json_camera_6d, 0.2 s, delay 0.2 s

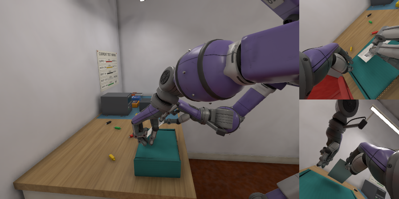R 50 75 564, -87 46 20, -49 -85 -18, 0, tips 16 40 122, 23 49 124, 6 48 123, -10 42 56. L -6 138 501, 9 97 23, 93 0 -36, 4, tips 15 -37 125, 24 -56 125, 6 -56 125, -10 -40 66. Base. Camera 375, -2 -97 -25
{"right": {"position": [0.050, 0.075, 0.564], "rotation": [-0.094, 0.252, -0.963, -0.491, -0.853, -0.176], "gripper": 0.000, "thumb": [0.016, 0.040, 0.122], "index": [0.023, 0.049, 0.124], "middle": [0.006, 0.048, 0.123], "ring": [-0.010, 0.042, 0.056]}, "left": {"position": [-0.006, 0.138, 0.501], "rotation": [0.347, -0.243, 0.906, 0.934, 0.000, -0.358], "gripper": 0.004, "thumb": [0.015, -0.037, 0.125], "index": [0.024, -0.056, 0.125], "middle": [0.006, -0.056, 0.125], "ring": [-0.010, -0.040, 0.066]}, "base": [0.000, 0.000, 0.000]}

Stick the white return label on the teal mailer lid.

{"right": {"position": [0.054, 0.089, 0.567], "rotation": [-0.080, 0.254, -0.964, -0.486, -0.854, -0.185], "gripper": 0.000, "thumb": [0.021, 0.072, 0.103], "index": [0.018, 0.029, 0.113], "middle": [0.004, 0.032, 0.113], "ring": [-0.010, 0.042, 0.056]}, "left": {"position": [-0.006, 0.138, 0.502], "rotation": [0.347, -0.243, 0.906, 0.934, 0.000, -0.358], "gripper": 0.004, "thumb": [0.015, -0.037, 0.125], "index": [0.024, -0.056, 0.125], "middle": [0.006, -0.056, 0.125], "ring": [-0.010, -0.040, 0.066]}, "base": [0.000, 0.000, 0.000]}
